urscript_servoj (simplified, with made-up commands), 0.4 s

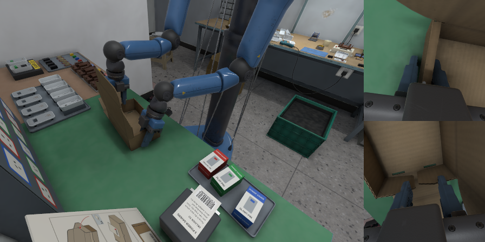R joints -13 13 88 -2 -93 -77, 529 -120 78, 14 0 -99, 99 -1 14, 44. L joints -18 2 86 -9 -62 20, 530 103 20, 47 0 -88, 0 -100 0, 23. Torso joints 718. Base. Camera 708 525 542, -49 -55 -67, -78 62 6
right: servoj([-0.2246, 0.2200, 1.5294, -0.0313, -1.6179, -1.3441])
right: rq_move(135)
left: servoj([-0.3071, 0.0415, 1.4997, -0.1554, -1.0838, 0.3452])
left: rq_move(191)
set_torso([0.718])
set_base([0.000, 0.000, 0.0000])

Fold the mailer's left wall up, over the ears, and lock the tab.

right: servoj([-0.2249, 0.2227, 1.4814, -0.0293, -1.5869, -1.3441])
right: rq_move(134)
left: servoj([-0.2988, 0.0433, 1.4130, -0.1732, -0.9650, 0.3590])
left: rq_move(212)
set_torso([0.715])
set_base([0.000, 0.000, 0.0001])
